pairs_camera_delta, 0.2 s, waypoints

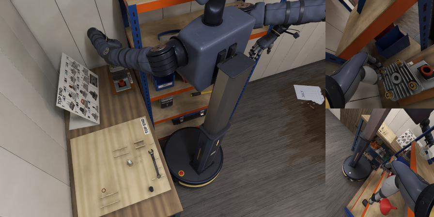R 601 -322 1259, 4 55 83, -88 41 -24, 96, tips 15 -12 123, 21 106 124, 4 106 125, -13 107 122, -28 104 102. L -298 -355 1385, 3 54 84, -93 32 -17, 2, tips 16 -36 124, 25 -55 126, 6 -53 124, -10 -42 57, -22 -41 51. Base. Camera 1135, -4 -55 -83

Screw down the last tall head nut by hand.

R: position x=+1 y=+0 z=+1 rotation rx=+0.0 ry=+0.0 rz=+0.0 thumb thumb_x=+0 thumb_y=+0 thumb_z=+0 index index_x=+0 index_y=+0 index_z=+0 middle middle_x=+0 middle_y=+0 middle_z=+0 ring ring_x=+0 ring_y=+0 ring_z=+0 | L: position x=+1 y=-1 z=+0 rotation rx=-0.4 ry=-0.2 rz=-0.1 grip=-2 thumb thumb_x=-1 thumb_y=-6 thumb_z=-2 index index_x=-2 index_y=+5 index_z=-1 middle middle_x=+0 middle_y=+2 middle_z=+0 ring ring_x=+0 ring_y=-1 ring_z=-1 little little_x=+0 little_y=+0 little_z=+0 | base forward=+0 left=+0 turn_left=+0.0
